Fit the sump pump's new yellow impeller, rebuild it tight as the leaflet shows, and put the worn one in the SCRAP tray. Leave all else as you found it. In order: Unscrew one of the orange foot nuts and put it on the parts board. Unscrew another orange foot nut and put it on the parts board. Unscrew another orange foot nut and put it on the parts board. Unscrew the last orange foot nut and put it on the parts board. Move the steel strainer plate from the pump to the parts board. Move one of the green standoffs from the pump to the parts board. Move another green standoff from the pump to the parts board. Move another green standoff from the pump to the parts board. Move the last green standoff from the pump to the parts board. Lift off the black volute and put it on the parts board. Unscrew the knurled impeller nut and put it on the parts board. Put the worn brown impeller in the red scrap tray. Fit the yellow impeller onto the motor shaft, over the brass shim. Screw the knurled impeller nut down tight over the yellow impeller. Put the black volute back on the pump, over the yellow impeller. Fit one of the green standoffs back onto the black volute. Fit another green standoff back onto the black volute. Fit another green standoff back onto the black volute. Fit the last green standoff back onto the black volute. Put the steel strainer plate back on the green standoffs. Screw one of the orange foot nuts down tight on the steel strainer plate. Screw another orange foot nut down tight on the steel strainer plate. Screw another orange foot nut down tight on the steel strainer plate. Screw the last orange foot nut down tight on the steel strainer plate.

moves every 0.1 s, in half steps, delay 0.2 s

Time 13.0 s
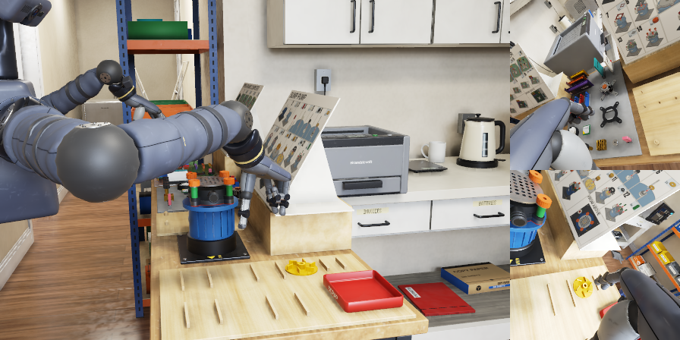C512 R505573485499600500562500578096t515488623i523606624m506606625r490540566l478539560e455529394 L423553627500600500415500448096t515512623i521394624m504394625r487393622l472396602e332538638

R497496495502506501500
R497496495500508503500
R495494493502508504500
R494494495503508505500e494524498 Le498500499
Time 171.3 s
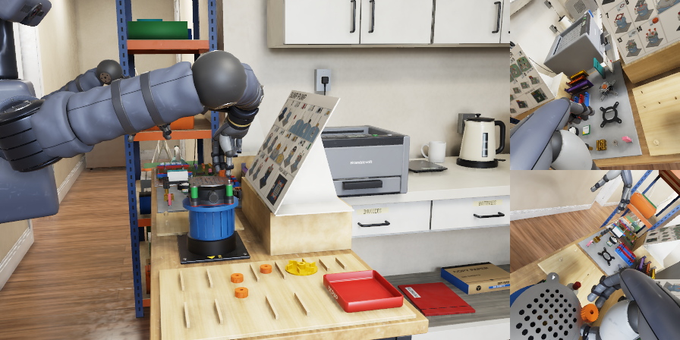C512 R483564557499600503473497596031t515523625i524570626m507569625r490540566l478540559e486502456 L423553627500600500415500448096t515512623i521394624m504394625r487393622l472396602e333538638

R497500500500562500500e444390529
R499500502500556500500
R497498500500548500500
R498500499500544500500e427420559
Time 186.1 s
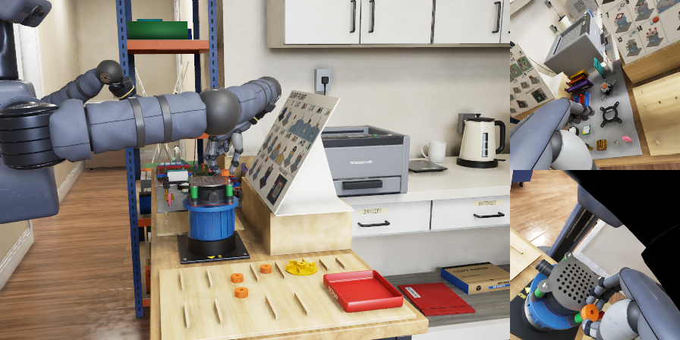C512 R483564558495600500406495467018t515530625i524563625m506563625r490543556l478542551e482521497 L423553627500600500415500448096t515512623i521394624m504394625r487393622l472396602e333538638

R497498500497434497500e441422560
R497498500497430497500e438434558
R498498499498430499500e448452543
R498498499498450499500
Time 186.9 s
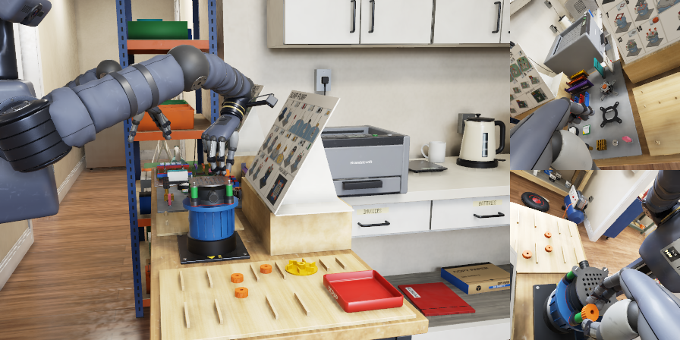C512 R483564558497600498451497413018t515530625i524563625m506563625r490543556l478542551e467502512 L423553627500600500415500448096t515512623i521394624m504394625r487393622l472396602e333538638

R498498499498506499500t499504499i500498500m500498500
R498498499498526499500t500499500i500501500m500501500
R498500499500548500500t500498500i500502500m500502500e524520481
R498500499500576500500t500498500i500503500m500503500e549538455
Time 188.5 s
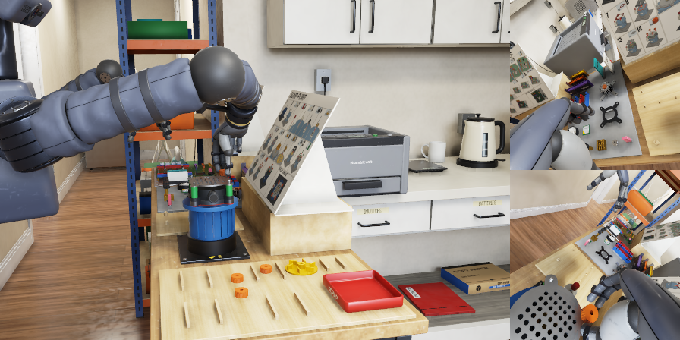C512 R483564557499600503476497597030t515524625i524569625m506569625r490541565l479539559e485501456 L423553627500600500415500448096t515512623i521394624m504394625r487393622l472396602e333538638

R499500502498562499500
R499500502500554500500
R498500499500546500500
R500498497500542500500e433432551
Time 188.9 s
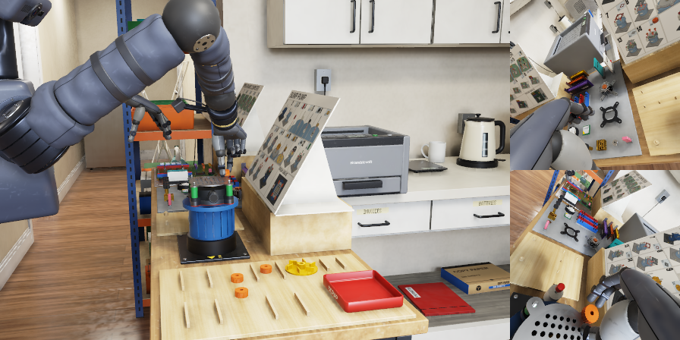C512 R483564558501600504522496597030t515524625i524569625m506569625r490541566l478539560e473478462 L423553627500600500415500448096t515512623i521394624m504394625r487393622l472396602e333538638

R501498498500542500500e460466535
R501500498500544500500e487490518
R502500501500558500500e506508515
R499500502500578500500e500508534
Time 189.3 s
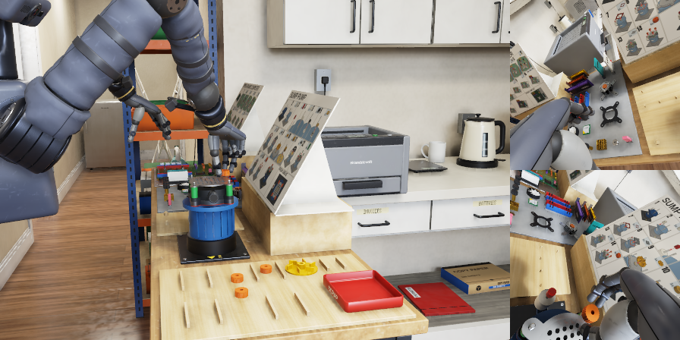C512 R483564557502600503556496583030t515524625i524569625m506569625r490541566l478539560e464469470 L423553627500600500415500448096t515512623i521394624m504394625r487393622l472396602e333538638

R500500503500594500500e507518551
R499500504498606499500e529546561
R499500502500612500500e544574569
R500502500500614500500e542590575
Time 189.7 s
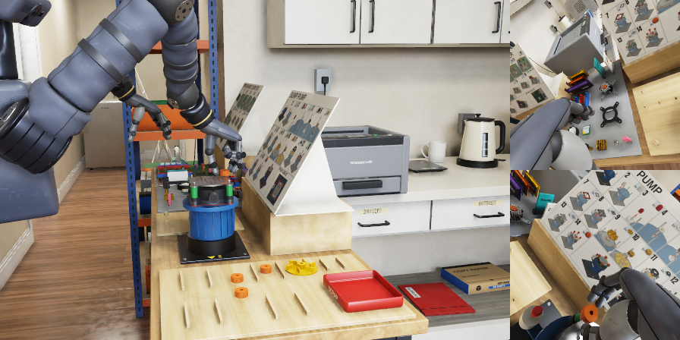C512 R483563558504600502594496534030t515524625i524569625m506569625r490541566l478539560e467474480 L423553627500600500415500448096t515512623i521394624m504394625r487393622l472396602e333538638

R501504498499614502500e517574582
R498504499497614503500
R494500500499612502500e471528580
R494500500499612502500
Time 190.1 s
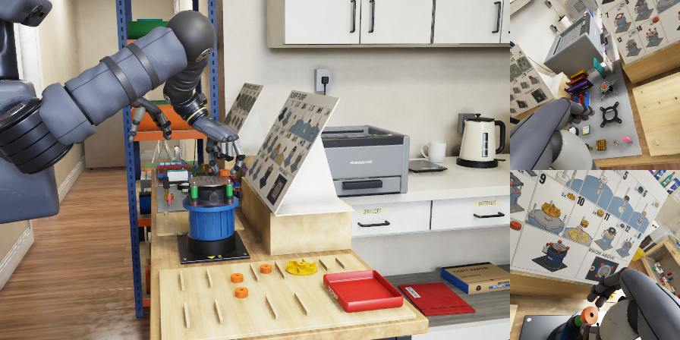C512 R484564557504600499587496451030t515524625i524569625m506569625r490541566l478539560e471489496 L423553627500600500415500448096t515512623i521394624m504394625r487393622l472396602e333538638

R499500502499604502500e493550552
R501502498499580502500e508554531
R503502497500558500500
R500502497500550500500e494514516
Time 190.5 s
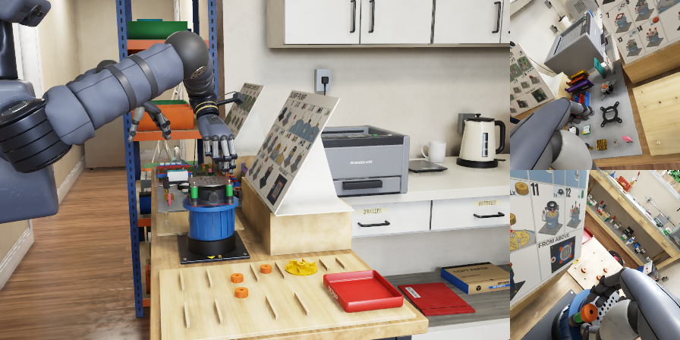C512 R483564558501600496525496403030t515524625i524569625m506569625r490541566l478539560e469498507 L423553627500600500415500448096t515512623i521394624m504394625r487393622l472396602e333538638

R497500500499548502500e468482525
R499498502500530500500e469474521
R502498501501510498500
hold
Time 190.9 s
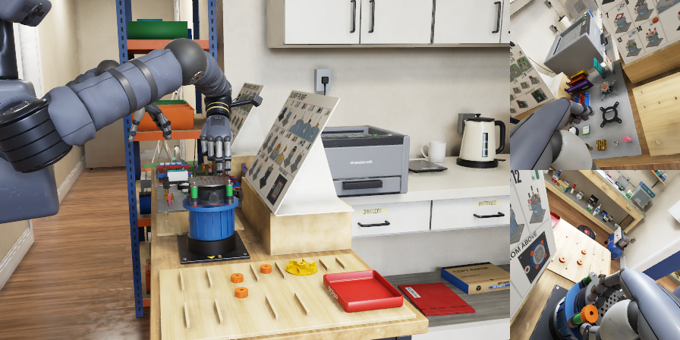C512 R483564558500600495498495400030t515524625i524569625m506569625r490541566l478539560e465497512 L423553627500600500415500448096t515512623i521394624m504394625r487393622l472396602e333538638

R503500497502500501500
Rt500505500i500497500m500497500
R499500502t500507500i500495500m500495500
R499502502500498500500t500507500i500495500m500495500
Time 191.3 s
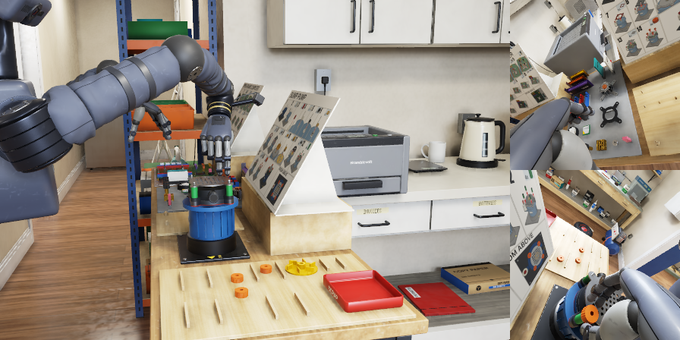C512 R483564557500600496497496400029t515525625i524568625m506569625r490541566l478539560e465497512 L423553627500600500415500448096t515512623i521394624m504394625r487393622l472396602e333538638

R500502500500496500500t500501499i500495500m500495500e505506497
R500500497500492500500i500499500m500495500e510508495
R500500497500476500500t500506498i499498499m500499499e512504489
R500500500500456500500t501512498i499497499m500499499r500500498l501500498e518506481
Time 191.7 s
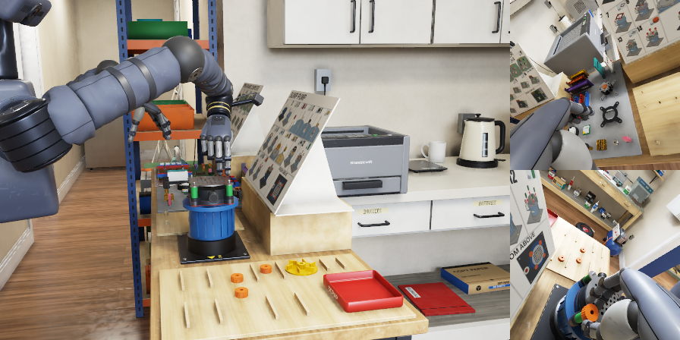C512 R483564557500600496503496400021t515527624i524564626m506563626r490541566l478539560e466498511 L423553627500600500415500448096t515512623i521394624m504394625r487393622l472396602e333538638

R500500500500428500500t501513498m500499499r500500497
R500500497500402500500i499496499m500497499r500500497l501501497
R501500496500390500500t500511497i499495498m500496498r500500497e510454448
R501500496500388500500t500512496i499494498m500495498r500500497l501500498e522466434
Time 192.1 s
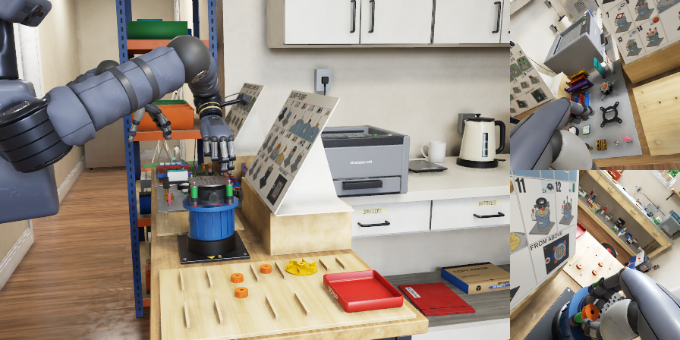C512 R483564558502600497551496414019t516530625i524564625m506564625r490541563l479539557e469495505 L423553627500600500415500448096t515512623i521394624m504394625r487393622l472396602e333538638

R503500497500388500500t500513496r500500497l500500498
R503500497500388500500r500500497l500500498
R503498497501388498500l500500498e533488402
R501500498502388501500r500501497l500501498
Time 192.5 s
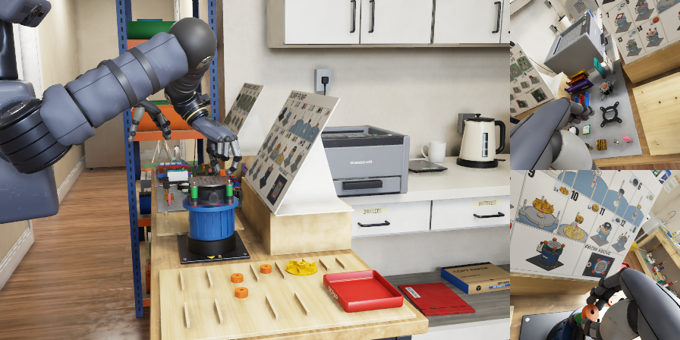C512 R483564557504600499598496482018t516530624i524563625m506563625r490540560l479540554e475490489 L423553627500600500415500448096t515512623i521394624m504394625r487393622l472396602e333538638

R501500498502388501500e535516388
R503500500502390501500
R503498500503402500500t499513496r500501499l500501499
R503498500503414500500e514530431
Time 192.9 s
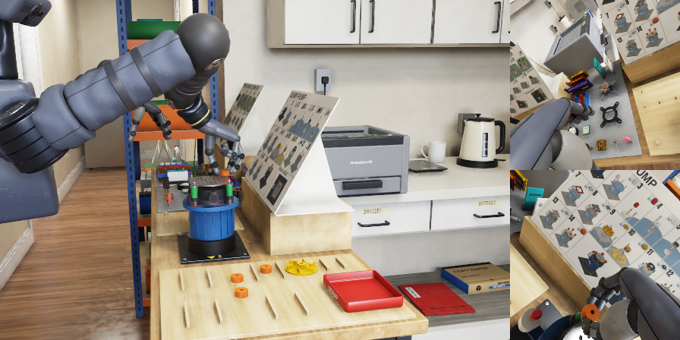C512 R483564557503600502578497562018t516530624i524564625m506563625r490541557l478541552e482493466 L423553627500600500415500448096t515512623i521394624m504394625r487393622l472396602e333538638

R503500500502422501500
R503498500502428501500t500512497r499501499l500501499
R503500500502432501500
R503500500502432501500
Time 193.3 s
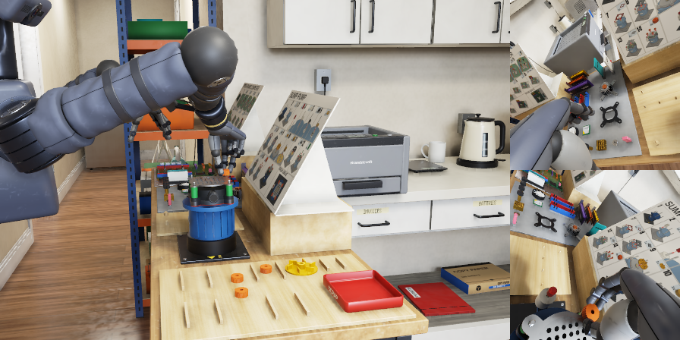C512 R483564557501600503528496596018t514531624i524564625m506564625r490542556l478542551e484499454 L423553627500600500415500448096t515512623i521394624m504394625r487393622l472396602e333538638

R503500500500430500500
R502500501500426500500
R502500501500424500500
R502502501500416500500
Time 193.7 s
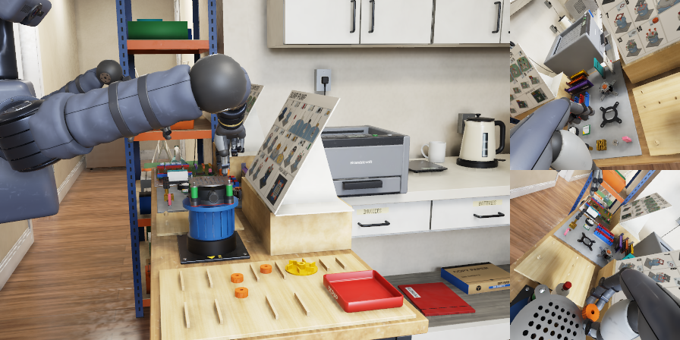C512 R483564557499600504475496597018t514531624i524564625m506564625r489543556l478542551e488512454 L423553627500600500415500448096t515512623i521394624m504394625r487393622l472396602e333538638

R502502501500402500500
R500502503500392500500e497528597
R500500503500388500500
R499498502498386499500
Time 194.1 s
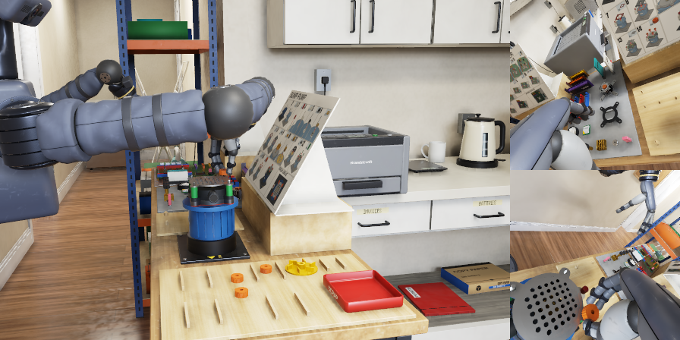C512 R483564557496600503412495548018t514531624i524564625m506564625r489543556l478542551e490521469 L423553627500600500415500448096t515512623i521394624m504394625r487393622l472396602e333538638

R499500502498386499500e463496624
R499500502497400497500
R497500500497422497500e462474578
R497500500497434497500e460446563
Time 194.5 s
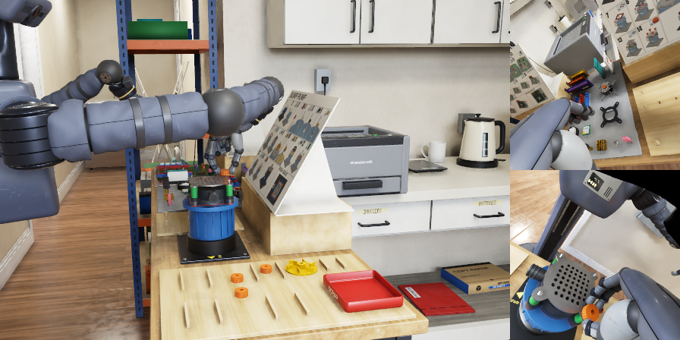C512 R483564557495600500402495479018t514531624i524564625m506564625r489543556l478542551e483522494 L423553627500600500415500448096t515512623i521394624m504394625r487393622l472396602e333538638

R497498500498436496500e451420558
R497498500498434496500e441418557
R498498499500430497500e440432552
R498498499498430499500e449454541
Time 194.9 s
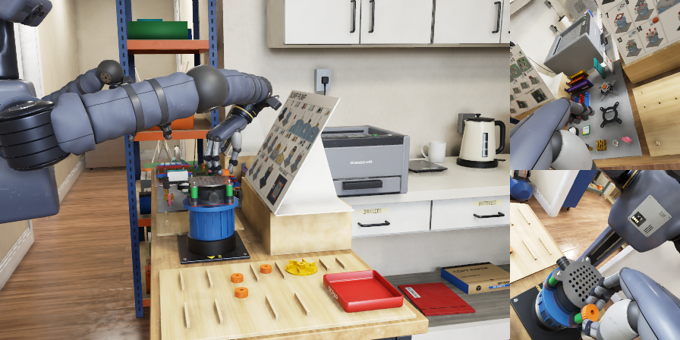C512 R483564558496600498424496435018t515530625i524563625m506563625r489543556l478542551e474508506 L423553627500600500415500448096t515512623i521394624m504394625r487393622l472396602e333538638

R500496497497452497500
R500492497
R500494497500496497500
hold
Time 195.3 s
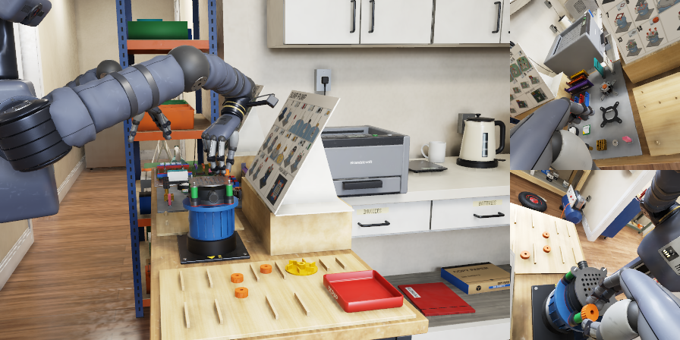C512 R483563558497600497451496413018t515530625i524563625m506563625r489543556l478542551e467502512 L423553627500600500415500448096t515512623i521394624m504394625r487393622l472396602e333538638

hold
R501488498498514499500e490490505
R501480498498528499500e490486502
R500480497498528499500e498490493
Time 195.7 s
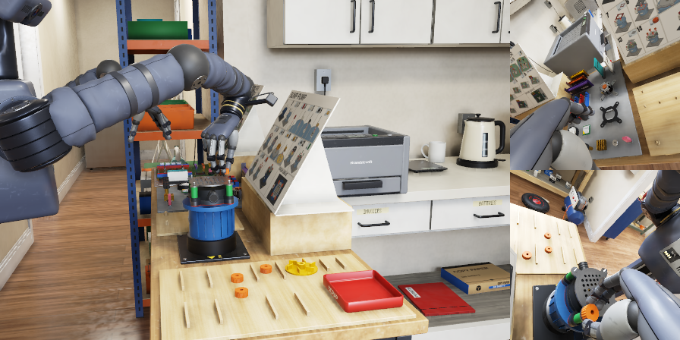C512 R483562557497600497448496415018t515530625i524563625m506564625r489543556l478542551e467501512 L423553627500600500415500448096t515512623i521394624m504394625r487393622l472396602e333538638

R502484491500526500500
R515484473500540500500e534496453
R524484453500560500500e561502415
R535488428502580501500e579508373
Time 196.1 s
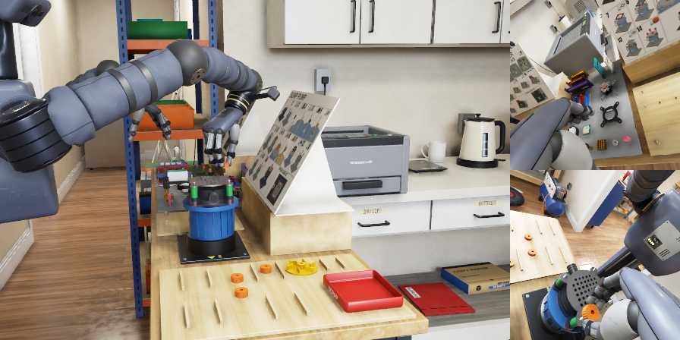C512 R484558555497600497428496431018t514530625i524563625m506564625r489543556l478542551e469499507 L423553627500600500415500448096t515512623i521394624m504394625r487393622l472396602e333538638

R541492411502594501500e580522337
R542496407500600500500e566536323
R539500410500602500500e542536323
R537504416502602501500e519532330
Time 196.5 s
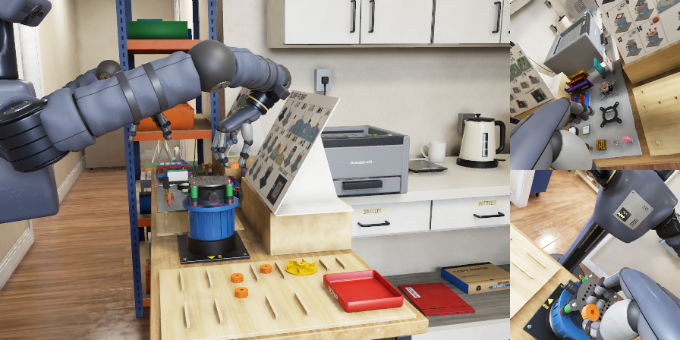C512 R492557538497600500400497491018t514530625i524563625m506564625r489543556l478542551e485503474 L423553627500600500415500448096t515512623i521394624m504394625r487393622l472396602e333538638

R534506419502600501500e498534336
R534512419499600502500t502513497m500494498e475528340
R536518420499602502500e459520353
R536522423500602500500e448520364
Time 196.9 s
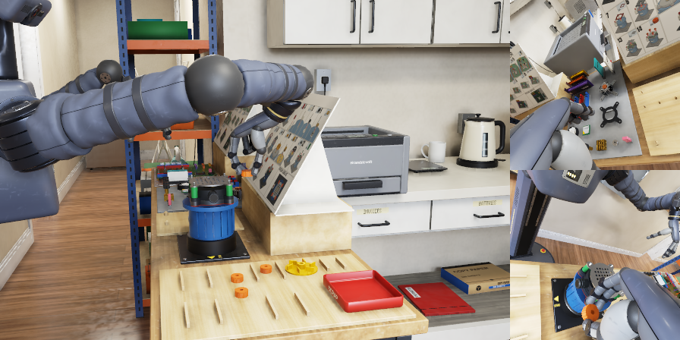C512 R501559517498600503429496570018t515531625i524563625m506564625r489543556l478542551e484510438 L423553627500600500415500448096t515512623i521394624m504394625r487393622l472396602e333538638

R534530426500602500500e440528376
R530540431500600500500e437536392
R529548435500598500500e439536411
R524552444501594498500
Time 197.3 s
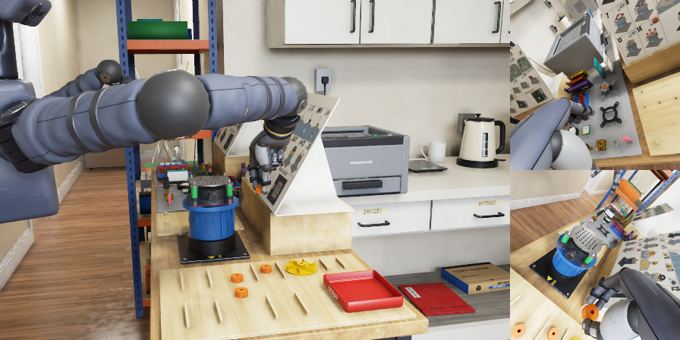C512 R507565503500600503489497599018t515531625i524564625m506564625r489543556l478542551e472516411 L423553627500600500415500448096t515512623i521394624m504394625r487393622l472396602e333538638

R520556454501588498500
R517564462500582500500
R514570468499580502500e489530485
R515572473497580500500e503524500 Le500502500
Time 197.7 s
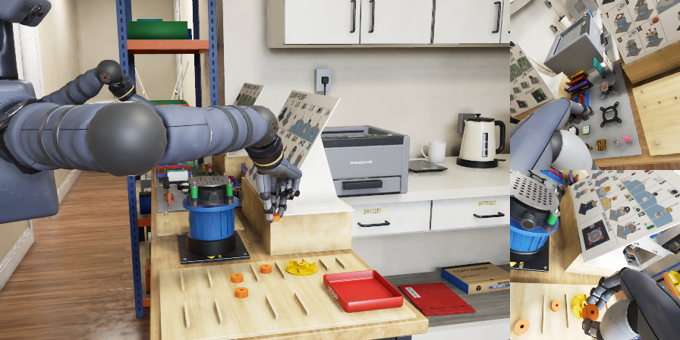C512 R512578492502600504554496584018t515531625i524564625m506564625r489543556l478542551e462524399 L423553627500600500415500448096t515512623i521394624m504394625r487393622l472396602e333538638

R512578479497580500500e518518516 Le498500499
R509582487498576499500e535512530
R505568494498562499500e537512537 Le500504500
R503548500498544499500e533510536 Le497496500
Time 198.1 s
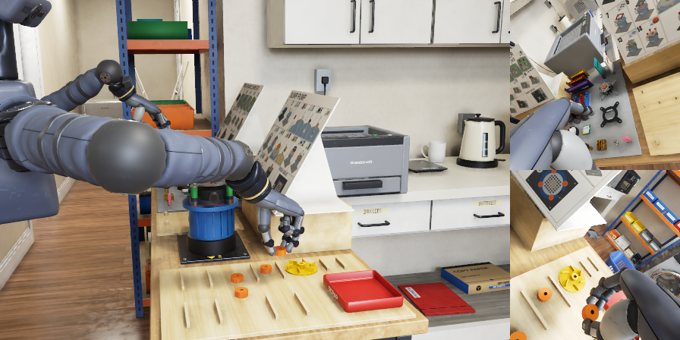C512 R514595487503600502591497540018t515531625i524564625m506564625r489543556l478542551e465528402 L423553627500600500415500448096t515512623i521394624m504394625r487393622l472396602e333539638

R500536500498526499500
R500530497498512499500
R498528499
R500528500
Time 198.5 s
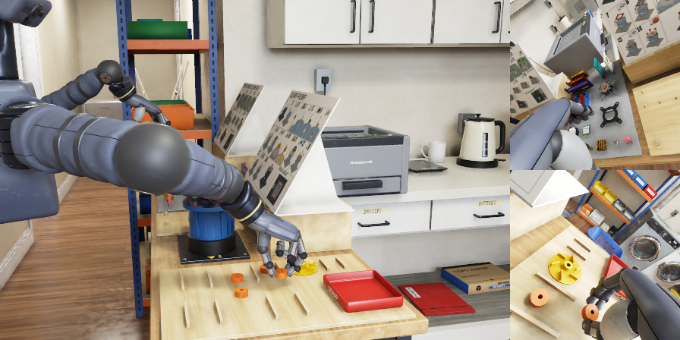C512 R514603487504600501598496519018t515531625i524564625m506564625r489543556l478542551e470530407 L423553627500600500415500448096t515512623i521394624m504394625r487393622l472396602e333538638

R500518500
R500506500
hold
hold
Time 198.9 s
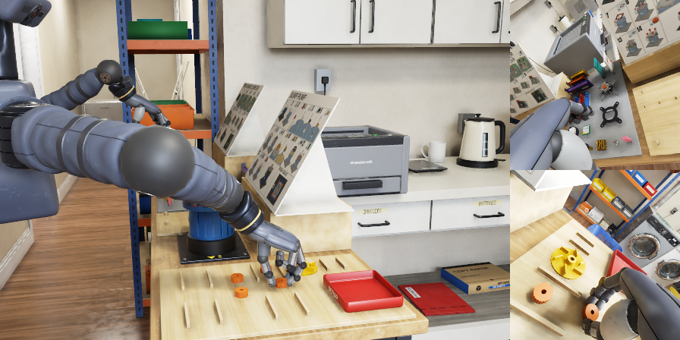C512 R514607487504600501598496519018t515531625i524564625m506564625r489543556l478542551e470531408 L423553627500600500415500448096t515512623i521394624m504394625r487393622l472396602e333538638

Rt501510497i499495499m500495498
R500500500t500504499i500498500m500498499
R500486500t500499500i500501500m500501500
R500470500t500498500i500502500m500502500
R500464500t500497500i500503500m500503500
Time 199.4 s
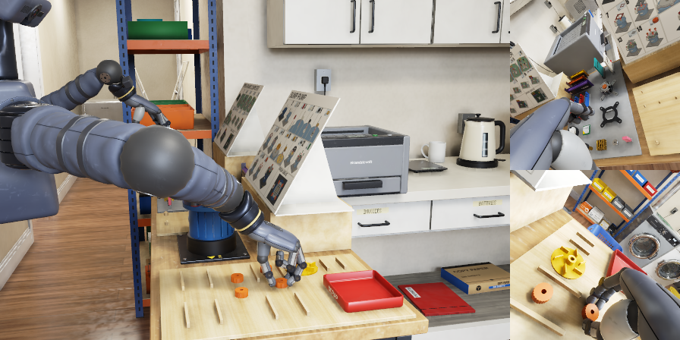C512 R514606487504600500598496519020t515530625i524565625m506565625r489543556l478542551e470531408 L423553627500600500415500448096t515512623i521394624m504394625r487393622l472396602e333538638

R500468500t500496500i500504500m500504500
R500480500t500491500i500508500m500507500r500499502l500500502
Rt500493500i500505500r500498506l501498505
Ri500503500r500499505l501497506
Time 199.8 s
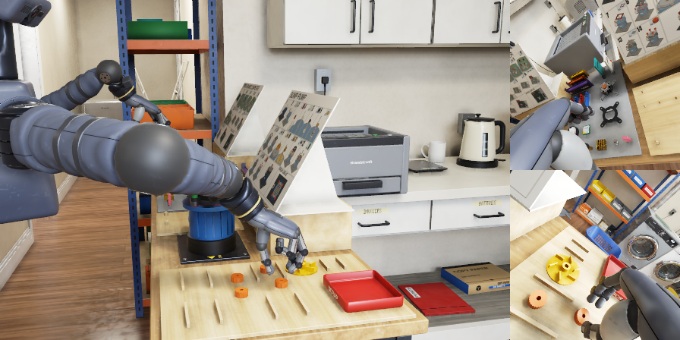C512 R514599487504600500598496519031t515524625i524570625m506570625r490542556l478542551e469530406 L423553627500600500415500448096t515512623i521394624m504394625r487393622l472396602e333538638

Rl500499503
Rt500493500i497509500m498509500r501495504l500499503
Rt501478500i497521500m498520501r500499509
Rt501471499i498521500m499524502r500502512
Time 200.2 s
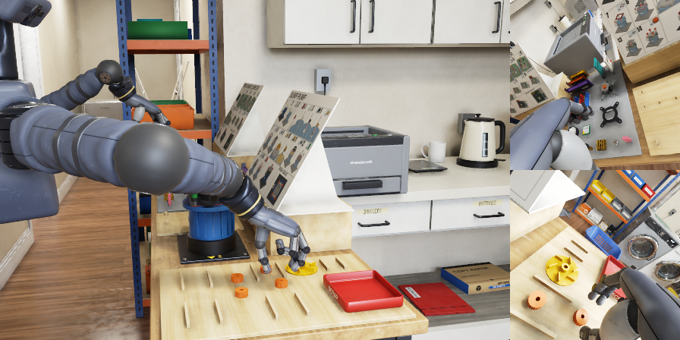C512 R514599487504600500598496519042t514519625i523575626m505576625r490540562l478540557e469530406 L423553627500600500415500448096t515512623i521394624m504394625r487393622l472396602e333538638

Rt501475497i499515499m500524499r499503513
Rt500486497i500511499m500519498r498504513
Ri500509499r499506513
Ri500508498r500508512
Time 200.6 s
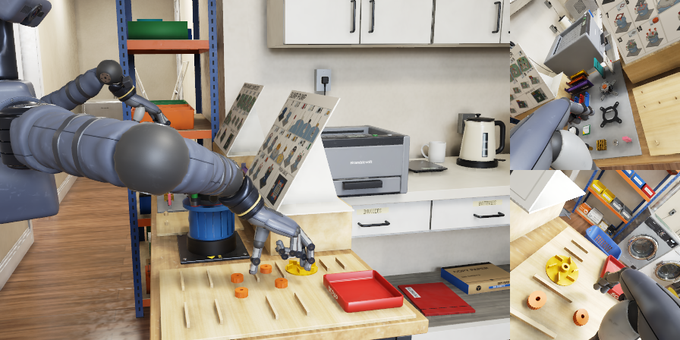C512 R514600487504600500598496519096t515487623i521602625m504609625r488542581l478539558e469530406 L423553627500600500415500448096t515512623i521394624m504394625r487393622l472396602e333538638

Ri500508497r500510512
Rr500511511
Rr500513510
Rr500514509
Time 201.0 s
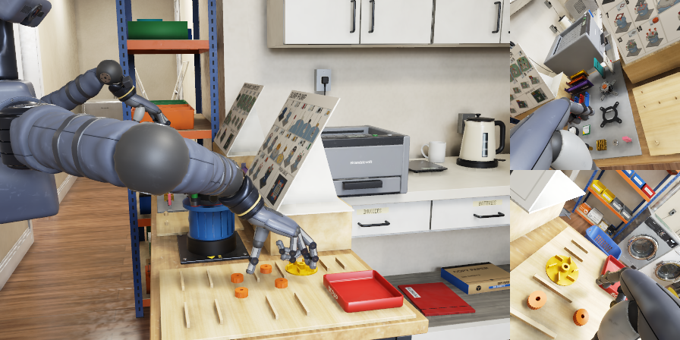C512 R514600487504600500598496519096t515486622i521610622m504611625r489553595l478539558e469530406 L423553627500600500415500448096t515512623i521394624m504394625r487393622l472396602e333538638

Rr500516508
Rr500514507
R500496500r499511505
R500480500499502502500r499508505
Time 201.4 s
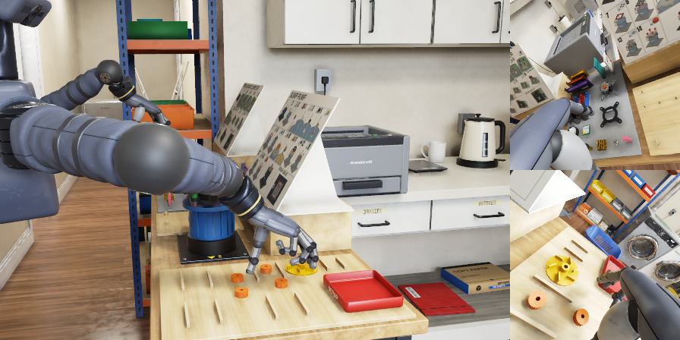C512 R514600487504600500598496519096t515486622i521611622m504611625r489572607l478539558e469530406 L423553627500600500415500448096t515512623i521394624m504394625r487393622l472396602e333538638

R497458503r500506504
R491424511r500505504
R485394521r500506504
R474384540r500506504e517464523
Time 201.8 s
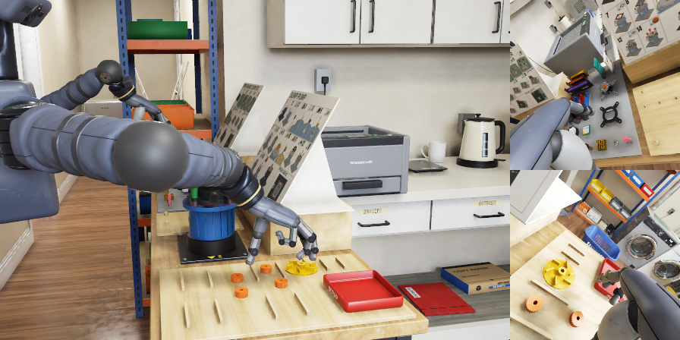C512 R514590488504600500598496518096t515486622i521611622m504611625r488582613l478539558e468528406 L423553627500600500415500448096t515512623i521394624m504394625r487393622l472396602e333538638

R460390560500500503500r500506503e532452543
R448408577r500506503
R438426592497498503500r500507502
R432444602r500507502
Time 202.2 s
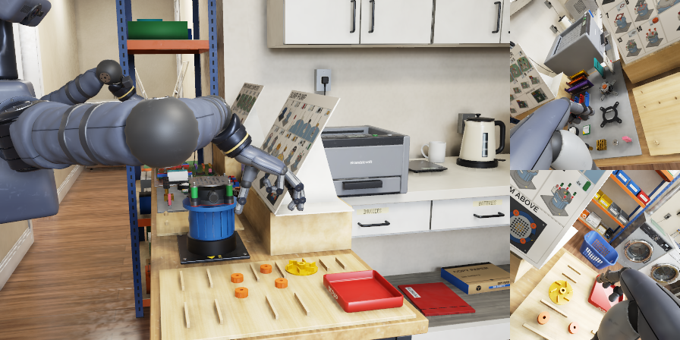C512 R504565503503600500598497518096t515486622i521611622m504611625r488592618l478539558e475519414 L423553627500600500415500448096t515512623i521394624m504394625r487393622l472396602e333538638

R428462607500500503500r500507502e544448621
R425476610r500507501e535452629
R424486611r500507501e524458636
R424498608500498503500r499508500
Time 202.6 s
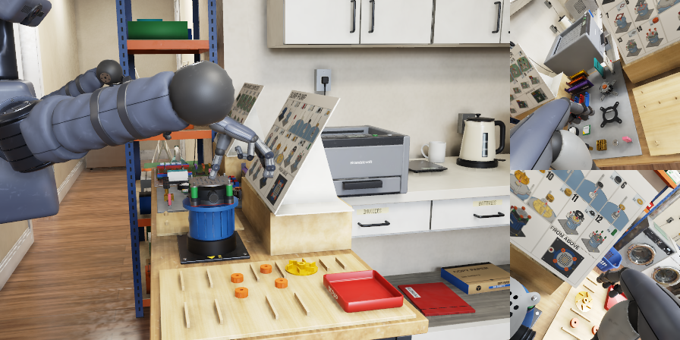C512 R490557523502600500598499518096t515486622i521611622m504611625r488600620l478539558e485508440 L423553627500600500415500448096t515512623i521394624m504394625r487393622l472396602e333538638

R430508601r499507500
R448518577r500506499
R467524545
R484528518502500501500
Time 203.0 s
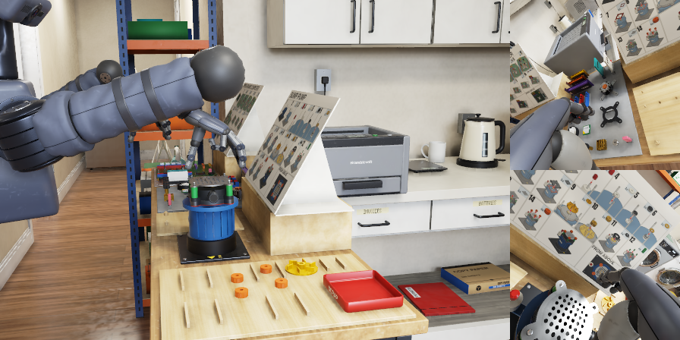C512 R476559545501600500598500519096t515486622i521611622m504611625r487610620l478539558e486505468 L423553627500600500415500448096t515512623i521394624m504394625r487393622l472396602e333538638

R497526503e501506508
R501516498
R500504500
hold
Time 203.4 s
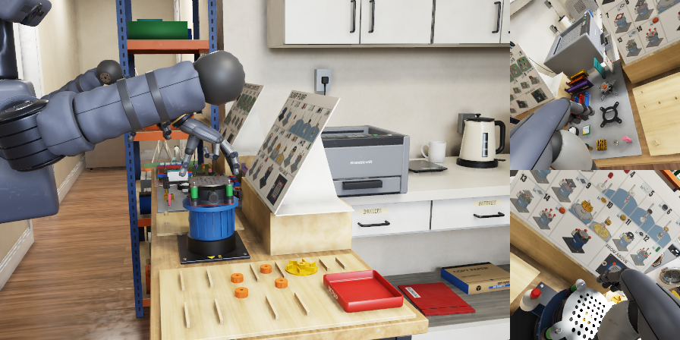C512 R474564548500600500598500519096t515486622i521611622m504611625r487611620l478539558e486506472 L423553627500600500415500448096t515512623i521394624m504394625r487393622l472396602e332538638

hold
R500510500i500499501
R498520499
R498522499i500501500
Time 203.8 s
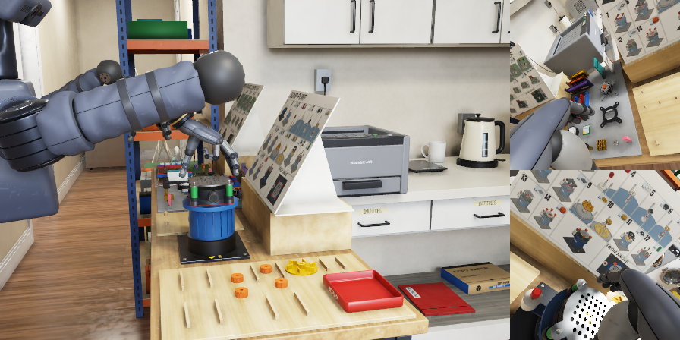C512 R474564548500600500598500519096t515486622i521611622m504611625r487611620l478539558e487507472 L423553627500600500415500448096t515512623i521394624m504394625r487393622l472396602e332538638

R500520500
hold
R500504500
hold
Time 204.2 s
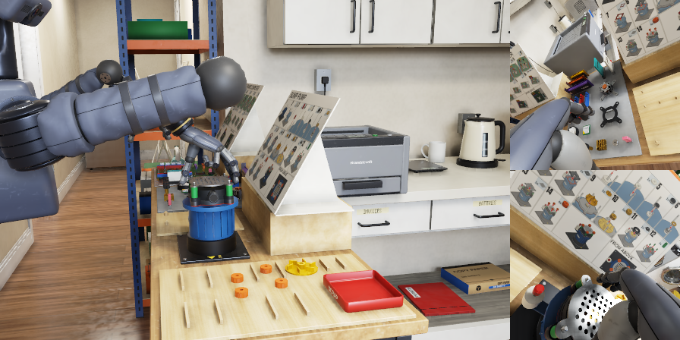C512 R474569548500600500598500519096t515486622i521612622m504611625r487611620l478539558e487509472 L423553627500600500415500448096t515512623i521394624m504394625r487393622l472396602e332538638

hold
Rt499506501i500494502m500490501r500491503
Rt497511502i500493503m500490502
Rt498512502i500493502m500490501r500491502
Rt500514502i500495502m499490501r500495501
